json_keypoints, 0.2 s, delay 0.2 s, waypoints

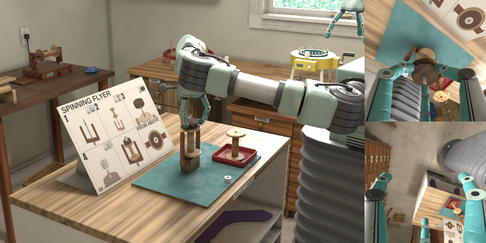R 305 -424 413, 0 0 -100, 0 100 0, 142, tips 0 -82 147, 71 41 147, -71 41 147. L 561 182 187, 0 0 -100, 96 -28 0, 47, tips 0 31 146, 27 -17 146, -27 -16 146. Base. Camera -394 1289 745, 62 -70 -36, -75 -67 0
{"right": {"points": [305.6, -424.2, 533.1, 305.3, -504.7, 412.8, 305.5, -342.6, 413.5], "thumb": [0.0, -81.8, 146.7], "index": [70.7, 40.8, 146.7], "middle": [-70.7, 40.8, 146.7]}, "left": {"points": [561.1, 182.0, 307.5, 593.1, 172.9, 187.4, 528.6, 191.5, 187.5], "thumb": [0.0, 30.7, 145.6], "index": [27.4, -16.6, 145.6], "middle": [-27.5, -16.1, 146.0]}, "base": [0.0, 0.0, 0.000]}

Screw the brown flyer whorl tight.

{"right": {"points": [305.5, -424.7, 532.9, 305.4, -505.4, 412.7, 305.6, -343.3, 413.1]}, "left": {"points": [560.5, 182.2, 309.1, 565.5, 156.3, 189.1, 555.6, 208.4, 189.2], "thumb": [0.0, -2.3, 128.9], "index": [-11.0, 7.4, 118.8], "middle": [12.9, 7.1, 118.2]}}
